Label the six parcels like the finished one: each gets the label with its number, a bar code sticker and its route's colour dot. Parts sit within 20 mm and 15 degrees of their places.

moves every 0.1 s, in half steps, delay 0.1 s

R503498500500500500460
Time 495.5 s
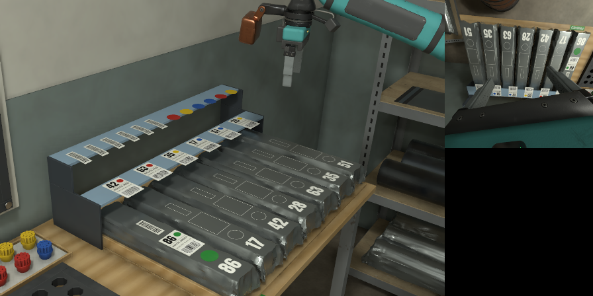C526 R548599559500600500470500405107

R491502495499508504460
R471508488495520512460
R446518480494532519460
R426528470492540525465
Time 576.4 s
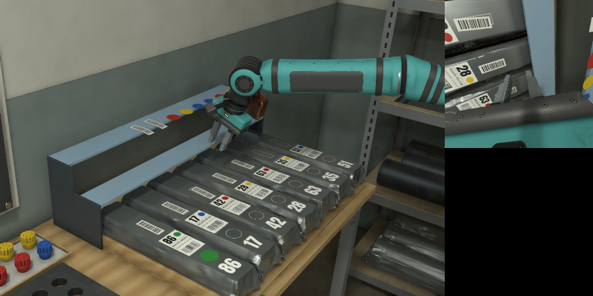C526 R499655582466591524425459552030

R348450471527500542500
R347458478527500542500
R345470492528500541500
R349480503527500539500
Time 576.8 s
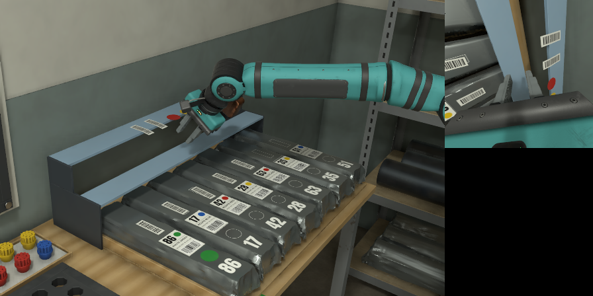C526 R473648578447576538438435544030

R369492516524500537500
R399500521521500531500
R439502518514498523500
hold
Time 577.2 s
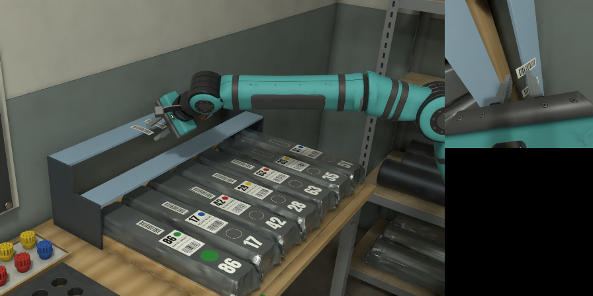C526 R458648580437564544447423537030

hold
hold
R500498503
hold
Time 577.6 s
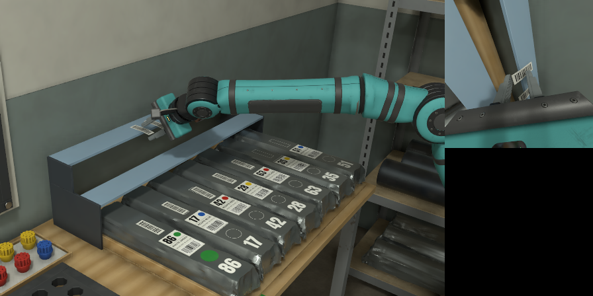C526 R457648581435562545449421535030

hold
hold
R503496503
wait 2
R504488501
R506480500500502500470
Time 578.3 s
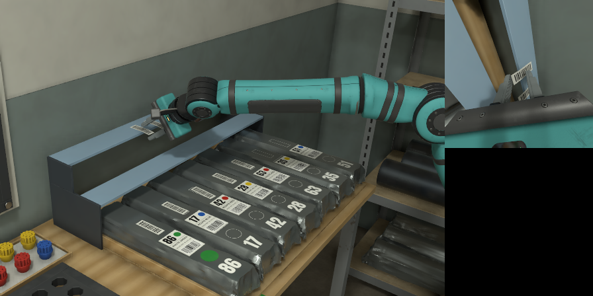C526 R457648581435562545449421535030

R506480500
hold
R503494500500500500500
R502492501
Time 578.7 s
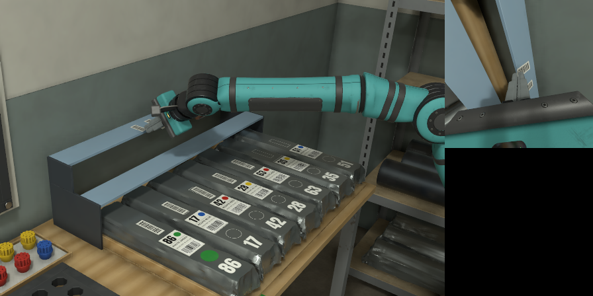C526 R457646581436562545450421536000

R500478503
R499458504
R499440504
R505432504
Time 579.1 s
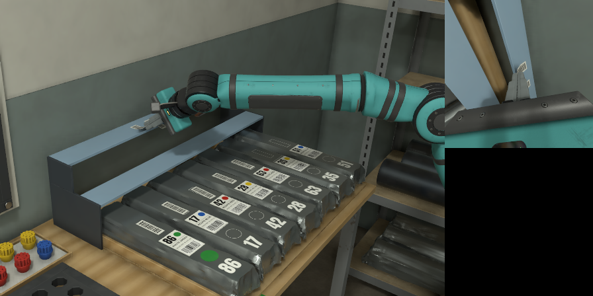C526 R457642581436562545450421535000

R537442503498500499500
R575458505
R615480518497500497500
R638498530
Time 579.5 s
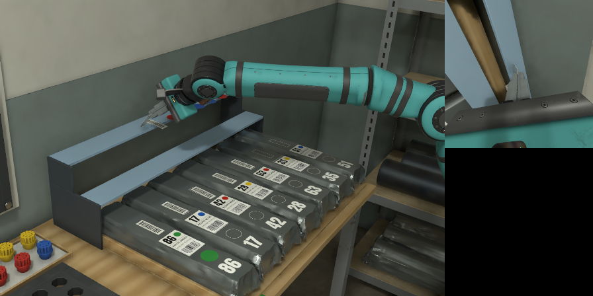C526 R465635582436562545449422536000

R646514545498500496500
R647526554497500495500
R646532558
R645536562497500495500
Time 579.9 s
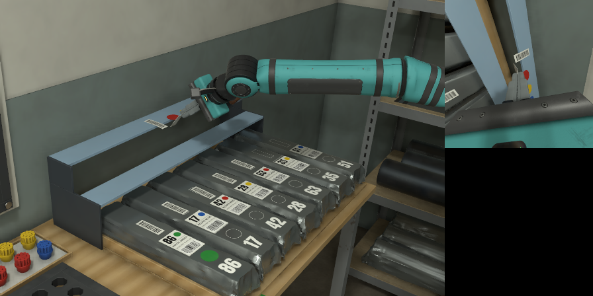C526 R486638589437564544448423537000

R643538564497500495500
R642542565
R639546566497500495500
R638550567
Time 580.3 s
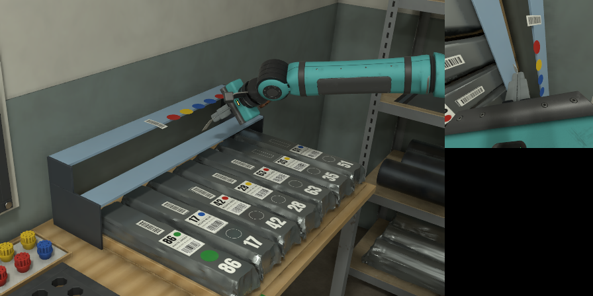C526 R510646601438566543446425538000

R635554567497500495500
R632558568
R629564565497500495500
R621570563
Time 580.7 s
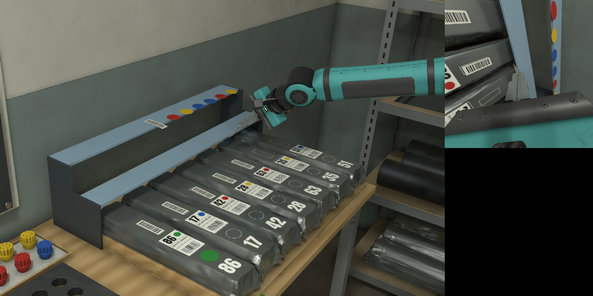C526 R527653610439568542444426539000

R598570551
R571562538498502496500
R541544520
hold
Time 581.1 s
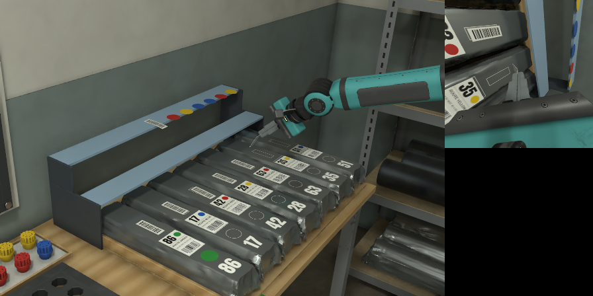C526 R540663616441569541443428540000

hold
R504500501500500500500
R503498500
hold
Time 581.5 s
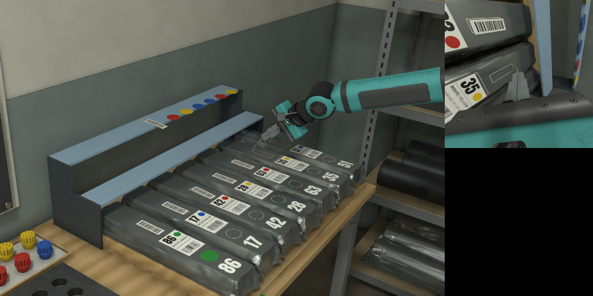C526 R541665617441570541443428540000

hold
hold
hold
hold
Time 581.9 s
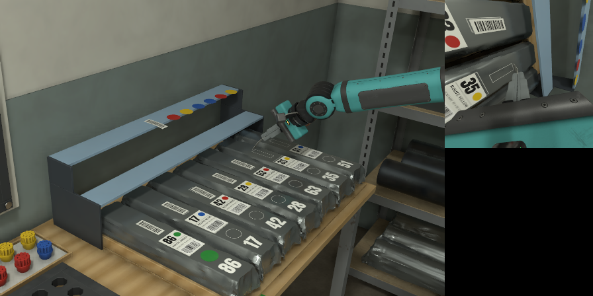C526 R541665617441570541443428540000

R501498496
hold
hold
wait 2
R512512492492500488500
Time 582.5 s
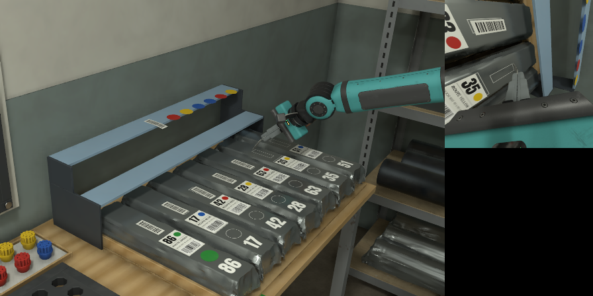C526 R541665616441570541443428540000

R522528487484500478500
R529544482478500470500
R526554483478500467500
R520550486479500469500
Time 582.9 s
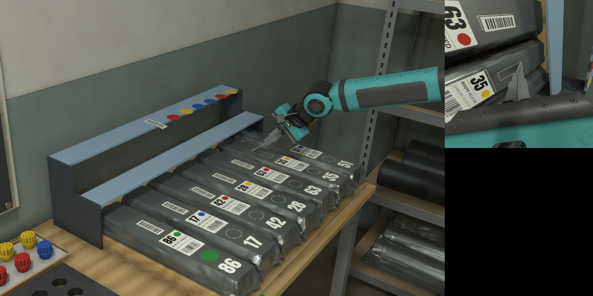C526 R544670615450579535435439546000

R511540491480500472500
R504522498480500472500
R500506500477500469514
R500502500473500464500
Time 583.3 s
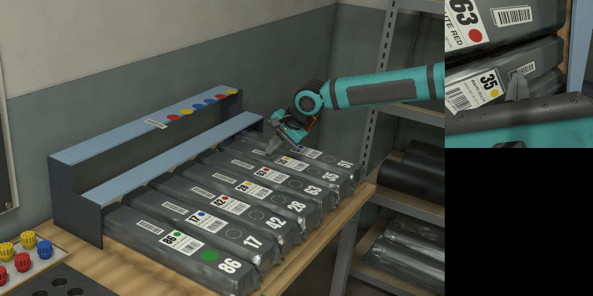C526 R545675614465591524426458552013

R500502497472498459519
R501506498470498458500
R501508498470498455504
R505510497470500455500
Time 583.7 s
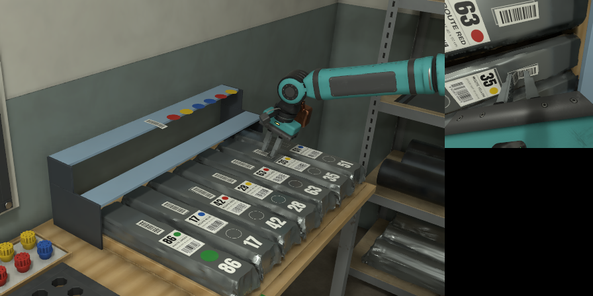C526 R545676614483598511420479556025

R508512494470500458500
R508510494478500467500
R505508497487500481515
R503504497494500492500
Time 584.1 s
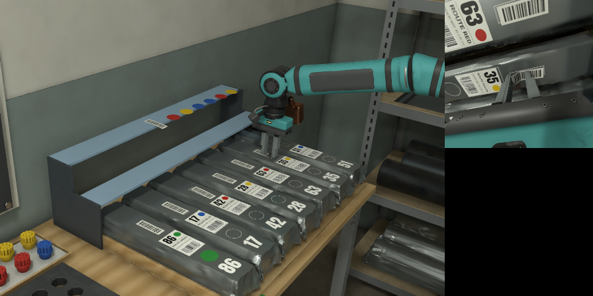C526 R546678613502600499418502557040

hold
hold
hold
R491480492506500508500
R475454483513500519500
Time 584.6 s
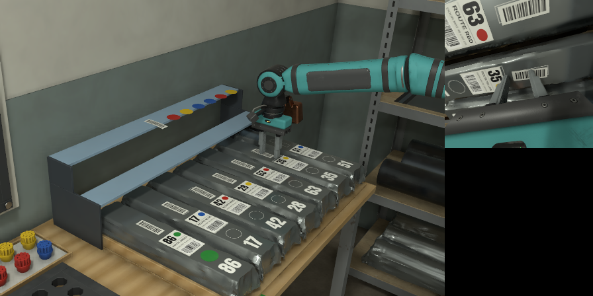C526 R545678613502600498418503557040

R445428468520500528500
R420412454524500534490
R397412445525500535500
R384420441525500535500
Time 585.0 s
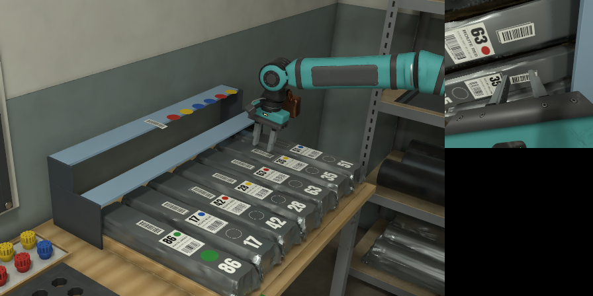C526 R535667608487599509419484556040

R375426439524500537500
R371434441524500537500
R367438442524500537500
R364444445524500537500
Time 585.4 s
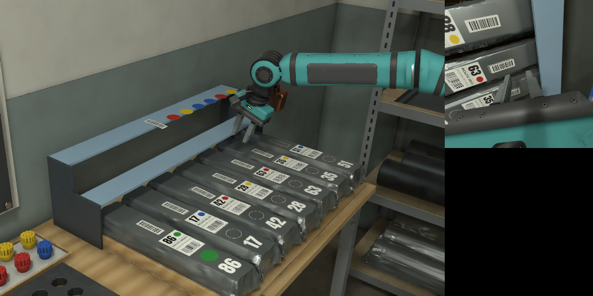C526 R516657599470593521424463553030

R361450450524500537500
R358454453524500537500
R354462460524500537500
R350468468524500537500
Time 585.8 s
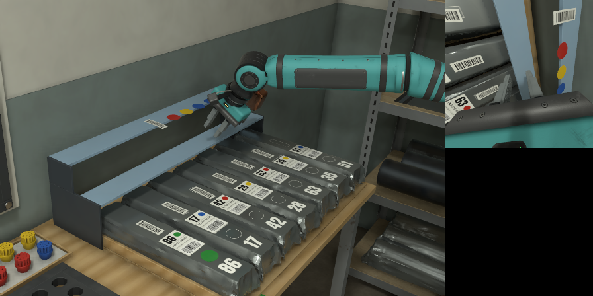C526 R492649591453581534433442547030

R349478482524500537500
R352486496524500537500
R373496511522500533500
R404504519519498527500
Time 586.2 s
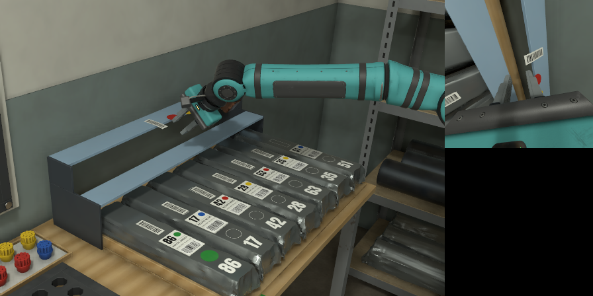C526 R471648591440568543445426539030

R442504518513498519500
R471502512
hold
hold
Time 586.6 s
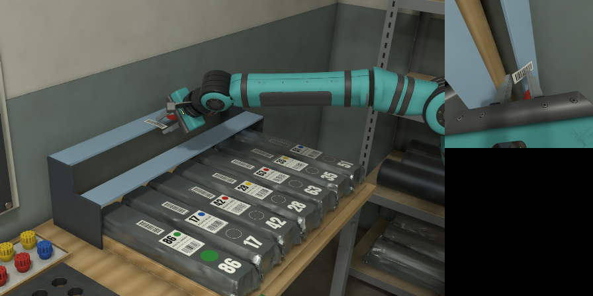C526 R465648592436562545449422535030

hold
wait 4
R503498503
hold
hold
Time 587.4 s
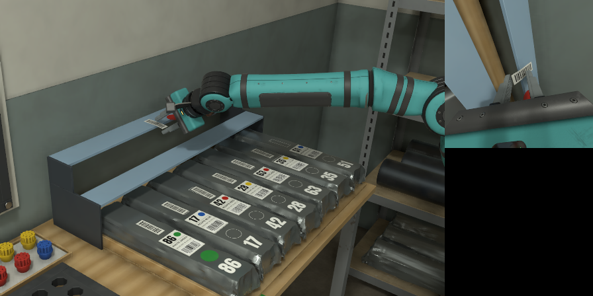C526 R465649593435562545449421535030

R504488501
R506480500500500500470
hold
hold
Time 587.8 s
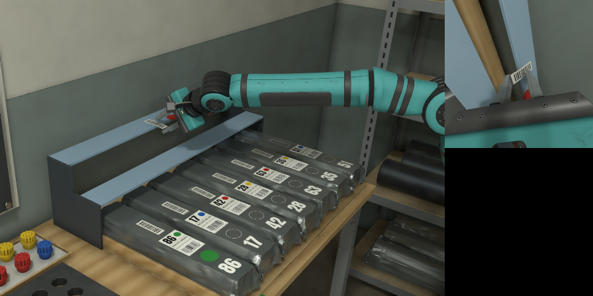C526 R465647593435562545449421535021

R503492500
R502492501
R500476500
R499458502
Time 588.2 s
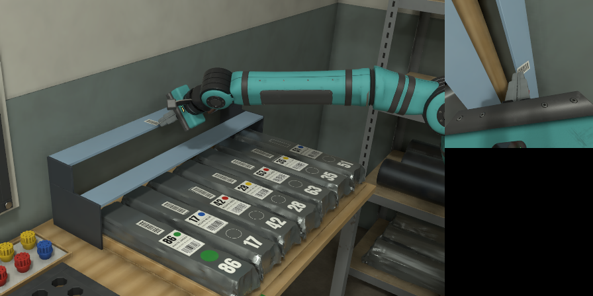C526 R465646593435562545449421535000

R497440503
R505434504
R534442506
R574458509498500499500
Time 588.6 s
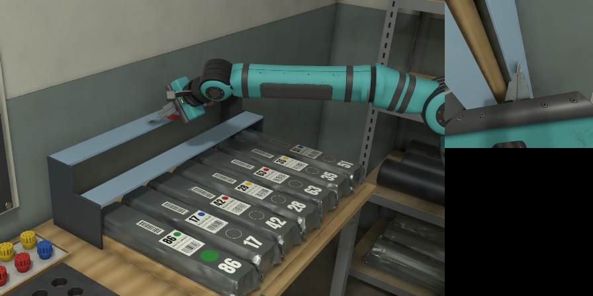C526 R465638593435562545449421535000

R611478522
R633494536497500497500
R641510551
R642520560498500496500
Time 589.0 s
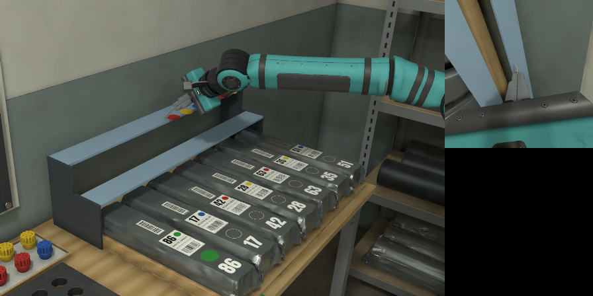C526 R483635598436563544449422536000

R640526564498500496500
R641528567497502495500
R638532570
R637534569497502495500
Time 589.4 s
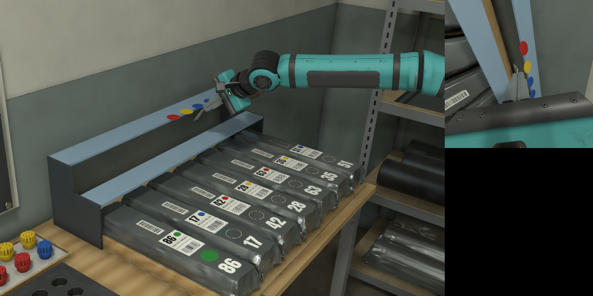C526 R504640608437564543447424537000

R635538570
R634540572498500496500
R633542573498500496500
R631546575498500496500
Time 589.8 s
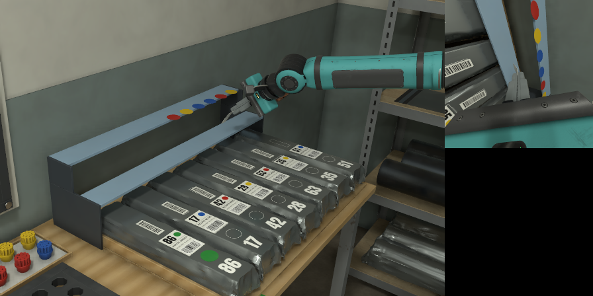C526 R521645617438566543446425538000

R628550575498500496500
R627552574498500496500
R624560571498502496500
R618564568497502495500
